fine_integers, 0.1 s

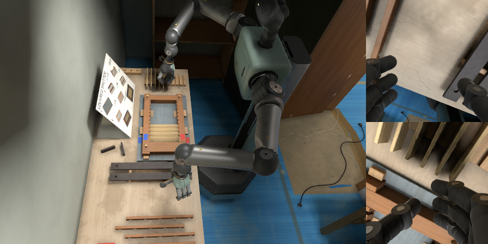R 500 -210 100, 13 8 -99, -85 -51 -16, 13, tips 0 -16 145, 23 14 147, 0 14 147, -23 14 147. L 454 505 136, 0 -1 -100, 36 -93 1, 72, tips 0 46 145, 23 -44 147, 0 -44 146, -23 -44 147. Base. Camera 565 969 1289, -11 -58 -81, -99 7 9
49994,-21014,10005,-26095,14785,-1131,1261,0,-1614,14464,2303,1396,14653,0,1417,14654,-2303,1411,14663,45440,50524,13571,30808,5812,-55,7226,0,4643,14476,2303,-4389,14671,0,-4354,14649,-2303,-4421,14670,0,0,0

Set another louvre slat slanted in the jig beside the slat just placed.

48834,-27065,9397,-25045,18247,-426,1288,0,-1568,14466,2303,1355,14588,0,1448,14665,-2303,1357,14595,45408,50504,13521,30814,5806,-74,7220,0,4686,14477,2303,-4459,14663,0,-4388,14650,-2303,-4526,14660,-2,-7,-2
